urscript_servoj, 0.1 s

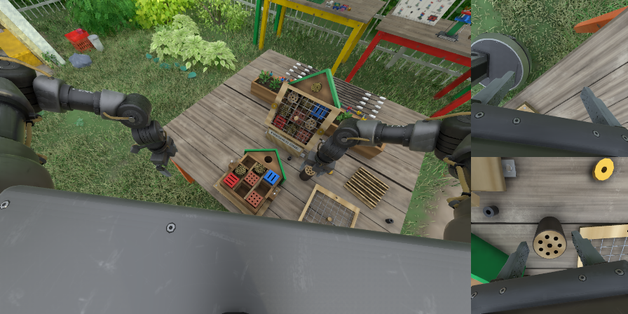R joints 77 39 -120 95 -53 -13 -15, 464 -313 75, 0 0 -100, -34 -94 0, 72. L joints 88 48 -123 121 -60 -17 72, 390 325 160, 0 0 -100, 100 7 0, 110. Torso joints 839. Base. Camera 115 8 776, 48 6 -88, 12 -99 0
servoj([1.3505, 0.6765, -2.0861, 1.6594, -0.9298, -0.2229, -0.2664]) # right
rq_move(88) # right
servoj([1.5431, 0.8415, -2.1384, 2.1087, -1.0542, -0.3032, 1.2577]) # left
rq_move(0) # left
set_torso([0.839])
set_base([0.000, 0.000, 0.0000])

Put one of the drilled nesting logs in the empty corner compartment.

servoj([1.3497, 0.6774, -2.0862, 1.6605, -0.9296, -0.2236, -0.2663]) # right
rq_move(156) # right
set_base([0.000, 0.000, 0.0002])
